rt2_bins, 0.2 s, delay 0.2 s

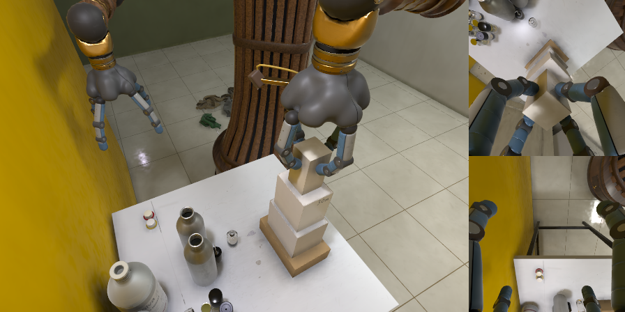R 672 -257 205, 0 0 -100, 0 100 0, 195, tips 0 -110 179, 109 0 179, 0 109 179, -109 0 179. L 786 284 336, 0 0 -100, -69 -73 0, 43, tips 0 31 178, 31 0 179, 0 -32 179, -32 0 179. Camera 1166 279 696, -66 -26 -71, -34 94 -3

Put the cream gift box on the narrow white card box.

0 128 128 128 128 128 128 0 128 128 128 128 128 128 128 128 128 128 128 128 128 127 129 128 128 128 198 128 135 130 137 128 131 127 118 131 118 128 131
